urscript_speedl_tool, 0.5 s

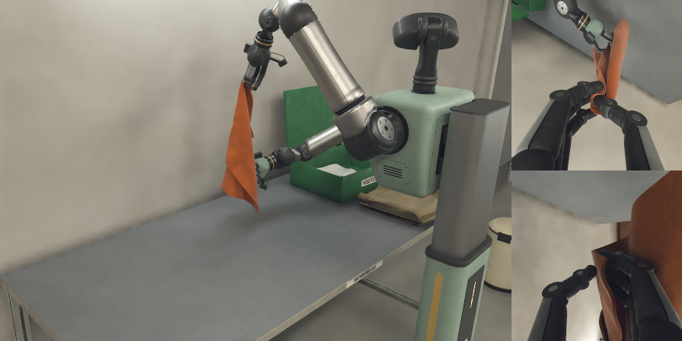R -72 652 1743, -84 19 -50, 51 0 -86, 2, tips 0 -9 142, 23 12 145, 0 11 145, -23 10 145. L -16 305 1727, -27 93 26, -34 16 -93, 1, tips 0 4 142, 23 0 143, 0 -14 148, -23 -2 144. Base. Camera 814, 1 34 94, 100 -2 0

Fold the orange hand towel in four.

speedl(in_tool([0.000, 0.000, 0.000, 0.00, 0.00, 0.00]), a=5) # right
rq_move(255) # right
set_thumb([0.000, 0.000, 0.000]) # right
set_index([0.000, -0.003, 0.000]) # right
set_middle([0.000, -0.003, 0.001]) # right
set_ring([0.000, -0.003, -0.001]) # right
speedl(in_tool([0.000, 0.000, 0.000, 0.00, 0.00, 0.00]), a=5) # left
rq_move(255) # left
set_thumb([0.000, 0.000, 0.000]) # left
set_index([0.000, 0.000, 0.000]) # left
set_middle([0.000, 0.000, 0.000]) # left
set_ring([0.000, 0.000, 0.000]) # left
set_base([0.000, 0.000, 0.000])
